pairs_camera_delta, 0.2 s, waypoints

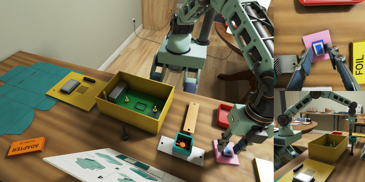R 306 186 511, 4 71 71, 98 10 -15, 38. Base. Camera 545, -4 -71 -71

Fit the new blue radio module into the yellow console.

position x=+0 y=+4 z=+4 rotation rx=-0.1 ry=+0.0 rz=+0.0 | base forward=+0 left=+0 turn_left=+0.0
